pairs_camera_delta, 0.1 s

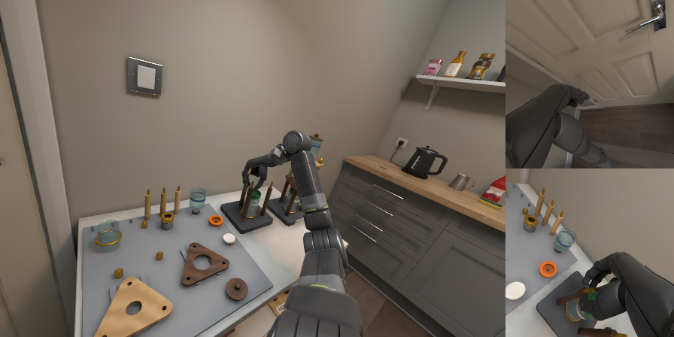R -3 61 689, -23 90 38, -82 -39 42, 21, tips 15 29 124, 24 64 126, 6 65 126, -10 40 66, -22 39 59. L -455 8 3, -23 90 37, 90 34 -27, 96, tips 15 12 123, 21 -106 124, 4 -106 125, -13 -107 122, -28 -104 102. Base. Head -68 17. Camera 497, 23 -90 -38

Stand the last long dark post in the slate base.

R: position x=+0 y=-3 z=-1 rotation rx=+0.0 ry=+0.1 rz=-0.2 grip=+1 thumb thumb_x=+0 thumb_y=+0 thumb_z=+0 index index_x=-1 index_y=+1 index_z=+0 middle middle_x=+0 middle_y=+0 middle_z=+0 ring ring_x=+0 ring_y=+0 ring_z=+0 little little_x=+0 little_y=+0 little_z=+0 | L: position x=+0 y=+0 z=+0 | base forward=+0 left=+0 turn_left=+0.0 | head pan=+0.2 tilt=+0.0
